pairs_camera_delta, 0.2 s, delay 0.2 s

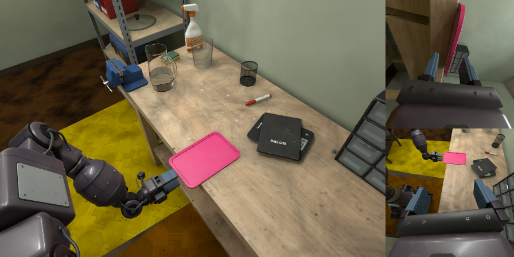R 337 152 283, -56 -17 81, 67 -67 32, 94. L -68 183 856, 83 -46 31, -9 -67 -73, 45. Camera 1632, -7 -67 -74

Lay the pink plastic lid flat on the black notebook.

R: position x=+0 y=+0 z=+0 | L: position x=+27 y=-20 z=+15 rotation rx=+0.0 ry=-0.3 rz=-0.4
